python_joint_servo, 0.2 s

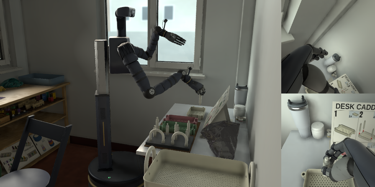R joints 25 12 -24 95 -4 -72 81, 648 -146 185, 38 40 -84, 72 -70 -1, 12, tips 15 35 124, 22 62 124, 4 61 122, -10 40 66, -21 39 59. L joints 63 39 -25 125 54 -87 121, 540 115 584, 38 -86 -33, -84 -47 25, 96, tips 15 12 123, 21 -106 124, 4 -106 125, -13 -107 122, -28 -104 102. Torso joints 765. Base. Camera -30 -2039 690, 11 96 -25, 99 -11 0
right.servo_j([0.442, 0.207, -0.424, 1.651, -0.077, -1.263, 1.417])
right.gripper.move(0.012)
right.move_thumb(0.015, 0.035, 0.124)
right.move_index(0.022, 0.062, 0.124)
right.move_middle(0.004, 0.061, 0.122)
right.move_ring(-0.010, 0.040, 0.066)
right.move_little(-0.021, 0.039, 0.059)
left.servo_j([1.099, 0.685, -0.440, 2.187, 0.940, -1.520, 2.111])
left.gripper.move(0.096)
left.move_thumb(0.015, 0.012, 0.123)
left.move_index(0.021, -0.106, 0.124)
left.move_middle(0.004, -0.106, 0.125)
left.move_ring(-0.013, -0.107, 0.122)
left.move_little(-0.028, -0.104, 0.102)
torso.move(0.765)
base.move(0.000, 0.000, 0.000)

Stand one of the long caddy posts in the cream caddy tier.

right.servo_j([0.588, 0.212, -0.584, 1.469, -0.003, -1.167, 1.490])
right.gripper.move(0.000)
right.move_thumb(0.015, 0.043, 0.122)
right.move_index(0.022, 0.059, 0.122)
right.move_middle(0.005, 0.058, 0.121)
right.move_ring(-0.010, 0.040, 0.067)
left.servo_j([1.098, 0.685, -0.440, 2.187, 0.940, -1.519, 2.111])
